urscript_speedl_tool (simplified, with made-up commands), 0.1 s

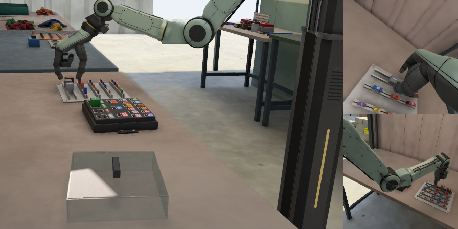R -343 345 1534, -1 100 -1, -97 -1 -26, 25, tips 20 26 148, 20 87 150, 8 52 89, -13 48 79. Base. Camera 1269, 2 29 96, 100 -6 0

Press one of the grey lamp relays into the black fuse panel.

speedl(in_tool([0.000, 0.000, 0.000, 0.00, 0.00, 0.00]), a=5)
rq_move(199)
set_thumb([0.000, 0.000, 0.000])
set_index([0.000, 0.000, 0.000])
set_middle([0.000, 0.000, 0.000])
set_ring([0.000, 0.000, 0.000])
set_base([0.000, 0.000, 0.00])
